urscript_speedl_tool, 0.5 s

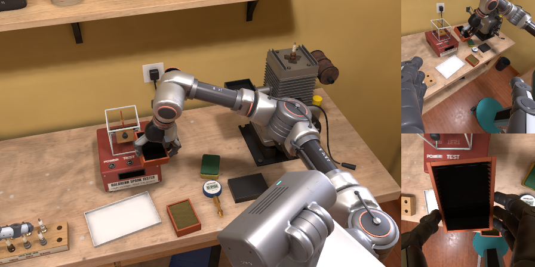R -147 885 894, -25 94 21, 91 16 38, 75, tips 0 -49 145, 23 44 146, 0 44 147, -23 44 147. L -392 648 477, 48 48 73, 87 -16 -46, 126, tips 0 76 145, 23 -74 147, 0 -74 147, -23 -74 147. Base. Camera 2012, -1 68 74, 100 1 0

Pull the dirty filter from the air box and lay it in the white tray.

speedl(in_tool([-0.098, -0.146, 0.161, -0.18, -0.35, -0.06]), a=5) # right
rq_move(134) # right
set_thumb([0.000, 0.000, 0.000]) # right
set_index([0.000, 0.000, 0.000]) # right
set_middle([0.000, 0.000, 0.000]) # right
set_ring([0.000, 0.000, 0.000]) # right
speedl(in_tool([0.000, 0.000, 0.000, 0.00, 0.00, 0.00]), a=5) # left
rq_move(0) # left
set_thumb([0.000, 0.000, 0.000]) # left
set_index([0.000, 0.000, 0.000]) # left
set_middle([0.000, 0.000, 0.000]) # left
set_ring([0.000, 0.000, 0.000]) # left
set_base([0.000, 0.000, 0.000])
